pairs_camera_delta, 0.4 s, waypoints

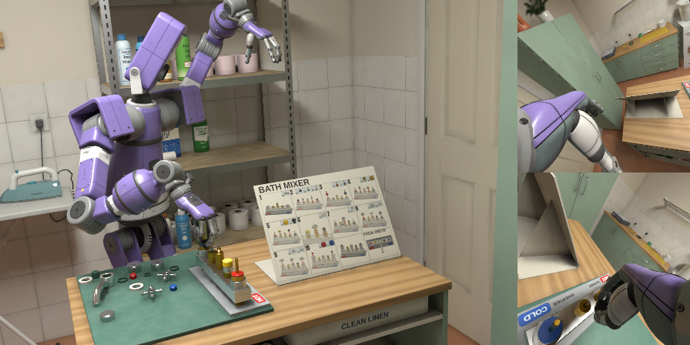R -153 193 1585, 7 97 24, 81 9 -58, 17, tips 16 30 124, 23 63 125, 6 62 126, -10 43 56. L 8 -400 1973, 7 97 24, -84 -8 54, 96, tips 15 12 123, 21 -106 124, 4 -106 125, -13 -107 122. Base. Camera 704, -7 -97 -24

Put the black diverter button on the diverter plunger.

R: position x=+15 y=-7 z=+13 rotation rx=+0.2 ry=+4.1 rz=+1.1 grip=-14 thumb thumb_x=+0 thumb_y=+11 thumb_z=-3 index index_x=+0 index_y=-4 index_z=-1 middle middle_x=+0 middle_y=-7 middle_z=-3 ring ring_x=+0 ring_y=+0 ring_z=+0 | L: position x=+0 y=+0 z=+0 rotation rx=-0.1 ry=+0.0 rz=+0.0 | base forward=+0 left=+0 turn_left=+0.0
